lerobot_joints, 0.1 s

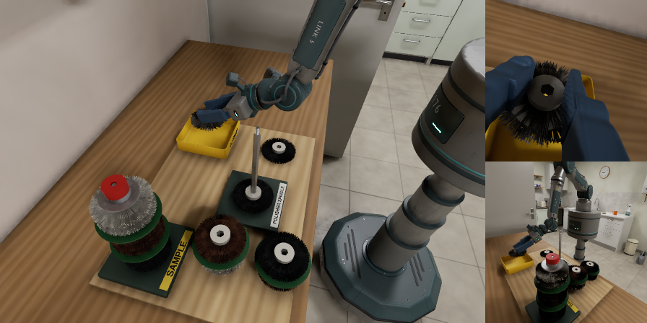R joints -9 65 99 -147 48 -11, 759 12 976, 83 -28 -48, -31 -95 3, 33. Torso joints 387. Camera 604 626 1443, 7 -67 -74, -99 -11 1
{"j1.pos": -8.9, "j2.pos": 65.4, "j3.pos": 98.9, "j4.pos": -146.9, "j5.pos": 48.1, "j6.pos": -11.2, "grip.pos": 37, "t1.pos": 386.8}

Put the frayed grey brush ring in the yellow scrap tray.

{"j1.pos": -7.4, "j2.pos": 69.6, "j3.pos": 95.3, "j4.pos": -149.0, "j5.pos": 48.5, "j6.pos": -10.3, "grip.pos": 30, "t1.pos": 386.8}
